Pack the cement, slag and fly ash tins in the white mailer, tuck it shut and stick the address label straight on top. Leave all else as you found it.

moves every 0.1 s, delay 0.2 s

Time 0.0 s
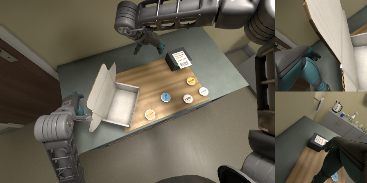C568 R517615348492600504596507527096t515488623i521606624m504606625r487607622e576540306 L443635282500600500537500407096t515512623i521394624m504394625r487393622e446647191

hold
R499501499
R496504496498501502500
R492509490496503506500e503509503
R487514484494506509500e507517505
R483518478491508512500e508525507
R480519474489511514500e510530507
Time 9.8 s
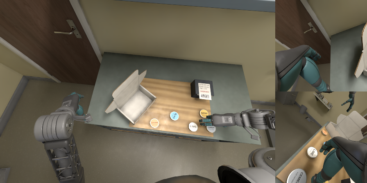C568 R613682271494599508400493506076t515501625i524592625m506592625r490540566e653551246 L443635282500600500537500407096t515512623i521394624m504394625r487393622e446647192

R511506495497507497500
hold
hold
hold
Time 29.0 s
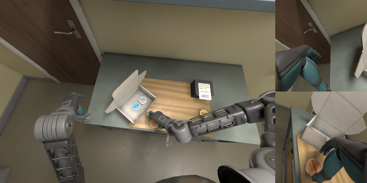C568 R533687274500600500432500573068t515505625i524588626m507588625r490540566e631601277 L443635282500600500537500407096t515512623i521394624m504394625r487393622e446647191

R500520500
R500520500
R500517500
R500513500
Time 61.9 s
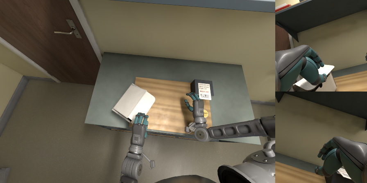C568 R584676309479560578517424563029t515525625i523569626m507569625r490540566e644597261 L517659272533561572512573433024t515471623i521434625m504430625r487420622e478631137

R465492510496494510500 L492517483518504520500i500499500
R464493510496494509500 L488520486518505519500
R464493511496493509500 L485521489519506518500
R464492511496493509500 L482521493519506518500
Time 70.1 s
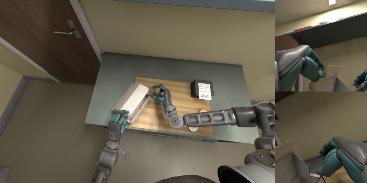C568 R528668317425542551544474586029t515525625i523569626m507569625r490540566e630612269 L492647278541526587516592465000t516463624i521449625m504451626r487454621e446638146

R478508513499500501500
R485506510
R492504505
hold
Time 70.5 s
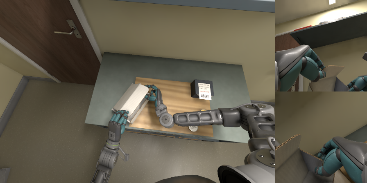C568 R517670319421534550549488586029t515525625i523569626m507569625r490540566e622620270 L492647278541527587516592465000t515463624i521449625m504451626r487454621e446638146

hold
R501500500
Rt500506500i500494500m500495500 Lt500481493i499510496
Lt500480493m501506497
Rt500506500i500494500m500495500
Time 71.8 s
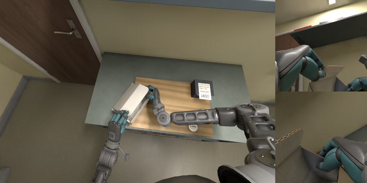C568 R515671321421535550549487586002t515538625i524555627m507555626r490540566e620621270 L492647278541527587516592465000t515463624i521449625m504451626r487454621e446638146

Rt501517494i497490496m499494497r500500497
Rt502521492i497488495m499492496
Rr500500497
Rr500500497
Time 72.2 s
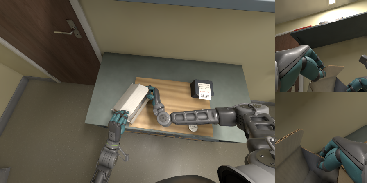C568 R515671321421535550549487586000t515539624i524553626m506553624r490540564e620621270 L492647278541527587516592465000t515463624i521449625m504451626r487454621e446638146

Ri497488495
Rt502520492r500500497
hold
Rr500501497
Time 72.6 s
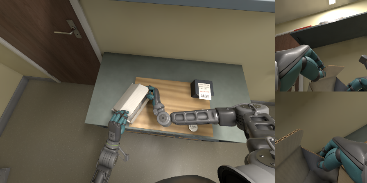C568 R515671321421535550549487586000t515540624i524553626m506552624r490540560e620621270 L492647278541527587516592465000t515463624i521449625m504451626r487454621e446638146

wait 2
R504500499500501500500r500501499 L503500501500501501500
R509500498500502501500 L507499501499502501500
R514501497499502502500 L511498501499503502500i498511495m501507496
R517501496499503502500i497487495r500501499 L514498500499503502500
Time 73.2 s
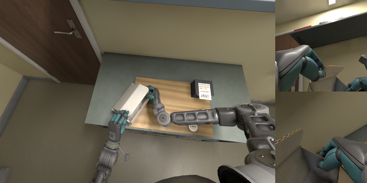C568 R515671321421535551550488586000t515540624i524553626m506552624r490541557e620621270 L493647278541527587515592465000t515463624i521449625m504451626r487454621e446638146

R518500496499503502500 L515498500499504502500
R518500495499503502500e509493499 L515497500499504502500
R516500496500504502500 L513497501499504502500i500510496
R515499496500504501500 L512498501499503501500
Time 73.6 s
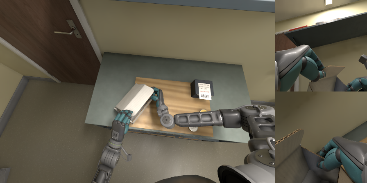C568 R522672319422533553553491584000t515540624i526553626m506552624r490542556e624619268 L498646278545529585511592463000t515463624i520449625m505451626r487453622e445638148

R514498495499503499500 L509498501499503500500
R514498495498503499500 L509499501498504499500
R513498496499503499500 L508498502498504498500
R512498496499503498500 L507498502498503498500
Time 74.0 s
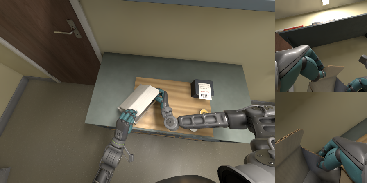C568 R528672318424532557558492581000t516540624i526553626m506552624r490543556e627617267 L503645278548531582507592461000t515463624i520449625m505451626r487453622e444639150

R511498496499503498500i495487494r500501500 L507499501499503499500
R508499496499502499500 L505499501499502499500
R504499498 L502500501
hold
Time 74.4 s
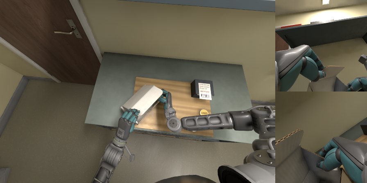C568 R534671316428536560562492578000t516540624i526553626m506552624r490543556e630615266 L506644278553532579507591459000t515463624i520449625m505451626r487453622e442640152

hold
hold
Rt503523490i495484494m499491496 L500501501500501500500t500485494i500507497m499505497r501501499
Rt504533482i494480490m499486492 Lt500495498i500503499m500502499r500501500
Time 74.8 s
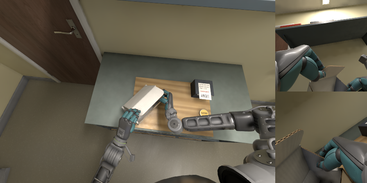C568 R535671316429536560562493578000t515540624i525553626m506552624r490544556e631614266 L507644279554532578507591458000t515463624i520449625m505451626r487453622e442640152

Rt504534482i493479490 L500500501500500500500t500501500i500499500m500499500r500499500
Rt505534481i494478489m500485491 Lt500503500i500497500m501497500r500497500
L500500500t500504500i499495500m501495500r500495500
Lt500516500i500483501m501479500r500479500
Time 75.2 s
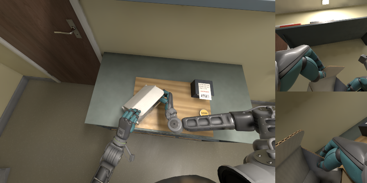C568 R535670316429536560562493578000t515540624i524553626m504552624r490544556e631614266 L507644279554532578507591458000t515464624i520448625m505450626r487453622e441640153

Lt500521500i500482500m500476500r499475501
Lt500513500i501482500m499482500r500481500
Lm499492500r500489500
Li501495500r501495499
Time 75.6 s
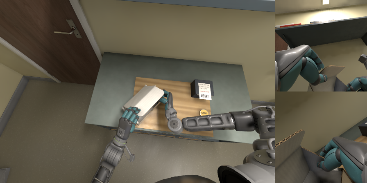C568 R535670316429536560562493578000t515540624i523553626m504552624r490544556e631614266 L507644279554532578507591458030t515478624i520434626m506432626r487435622e442640153

Lm499499500
hold
Rt505534482m501485491
hold
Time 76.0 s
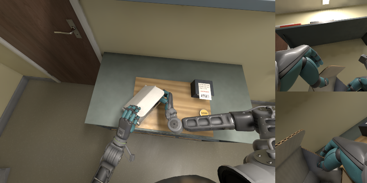C568 R535671316429536560562492578000t515540624i523553626m504552624r490544556e631614266 L507644279554532578507591458044t515483624i521424625m505424626r488424621e442640153

hold
L499500499
L498500498
L492500493
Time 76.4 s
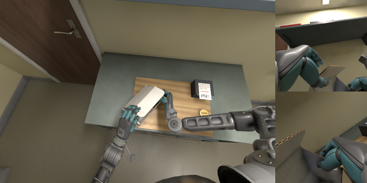C568 R535671316429536560562492578000t515540624i523553626m505552624r490544556e631614266 L507644279554532578507591458044t515483624i521424625m504424626r488423621e442640153

L487500487
L485499486499501500500
L487497490499502501500
L491493497499505503500
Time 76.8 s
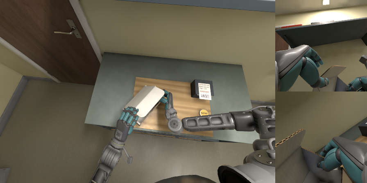C568 R535671316429536560562492578000t515540624i523552626m505552624r490544556e631614266 L504644275554532578507591458044t515483624i521424625m504424626r488423621e439638150

L494486504498508504500
Rt504534482 L499475516497512506500
L505468526496515508500
L514470533496514508500
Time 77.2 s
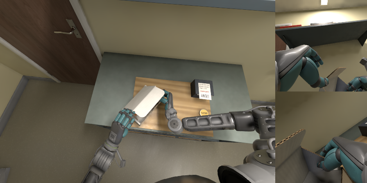C568 R535671316429536560562493578000t515540624i523552626m505552624r490544556e631614266 L500641273558535573501590456044t515483624i521424625m504424626r488423621e428634151

L524478535496512507500
L535490536494510504500
L540500535492508501500
L532509523492504499500
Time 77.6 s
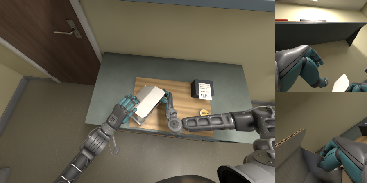C568 R535671316429536560562493578000t514541624i523552626m505552624r490544556e631614266 L506630285567547558481586452044t515483624i521424625m504424626r488423621e412633178

L519515509492501497500
L509521499490497496500
L503523497490494494500
L500523498491491493500
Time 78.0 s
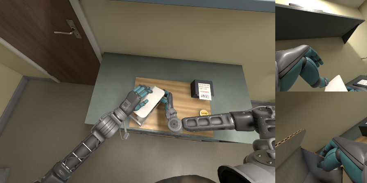C568 R535671316429536560562492578000t514541624i523552626m505552624r490544556e631614266 L519633295571552547478580444044t515483624i521424625m504424626r488423621e415635196

L496523500491489493500
L493524502489487492500
L491522503487485492500e547513463
L490519504485483492500t496504501e555510463
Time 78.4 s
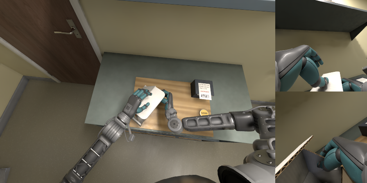C568 R535671316429536560562493578000t514540624i523552626m505552624r490544556e631614266 L519642295571552548493572431042t517481624i521424625m504424626r488423621e428642185

L489516504483482492500t494505501e562506466
L490513504480483494500t492506501e561502474
L492512504479486495500t491507500
L493510503481489496500t490506500
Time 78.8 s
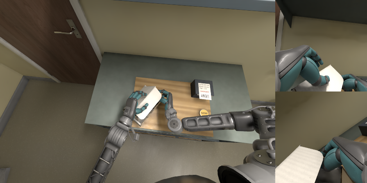C568 R535671316429536560562493578000t514540624i523552626m505552624r490544556e631614266 L516649296567553552517558420040t520479624i521424625m504424626r488423621e450647170

L494508502485492498500t489504500e529497499
L496505502491495499500t488502499e513499502
L497503502t488500499
hold
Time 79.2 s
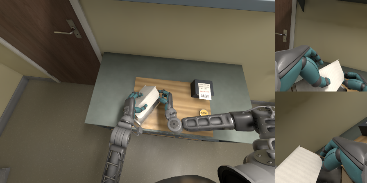C568 R535671316429536560562493578000t514540624i523552626m505552624r490544556e630614266 L512653297563561548537531412046t519485625i521424625m504424626r488423621e469646166

Lt489498499
Lt489497499
Lt496499499i500505500m500506500r500505500
L498503501t499499500e494501501
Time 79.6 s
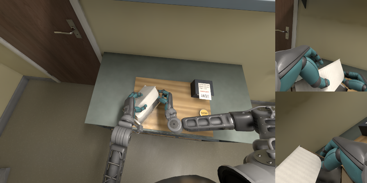C568 R535671315429536560562493578000t514540624i523552626m505552624r490544556e630614266 L512654298562563546540525412047t516486625i521424625m504424626r488423621e470646166

Rt503534482 L499503501i500505500e490502502
L500503500t499491499i500502499m500500499r500505500e489502503
L500503501t499478496i500508498m500503498e490501503
Lt500466491i500514496m500506497e491501503
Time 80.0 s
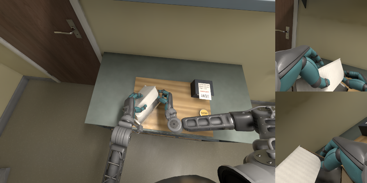C568 R535671316429536560562493578000t514540624i523552626m505552624r490544556e630614266 L512654298562563546540525412042t517486625i521428625m504429626r488428621e468646167

Lt500466489i500516495m500508497
L500501501t499472490i499520494m500512497r500502500
Lt498485495i499515496r500506500
Lt499495499i499510498m500506500r500506500
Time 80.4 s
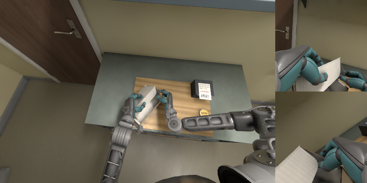C568 R535671316429536560562493578000t514540624i523552626m505552624r490544556e631614266 L512655298562564547540526412019t520467622i521434624m504432623r488432621e466646167

Lt500501501i500504499m500502500
Rt503531485i496481491 Lt500505502i500501500m500500501
Rt501515495i498491497m500493497 Lt500506502i500500501r500500501
R501499500t500499500i500501500m500501500 Lt498505501i500499500m500499500r500499500
